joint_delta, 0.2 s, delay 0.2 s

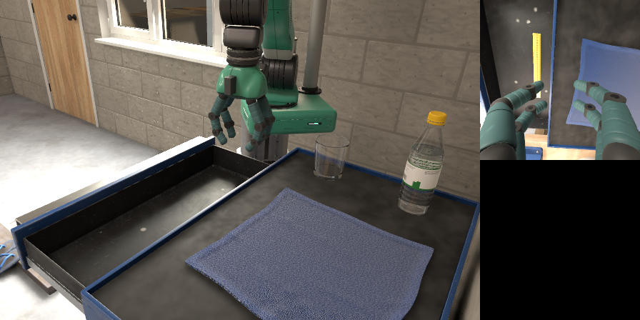R joints 22 31 81 0 68 -73, 548 -193 274, -1 0 -100, 62 78 0, 46, tips 18 -32 147, 18 30 147, -18 30 147, -18 -30 147. Torso joints 839. Camera 1226 -297 572, -88 13 -45, 14 99 2

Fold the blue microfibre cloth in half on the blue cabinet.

R456600391505506636472t500516496i500481495m500481495r500519495
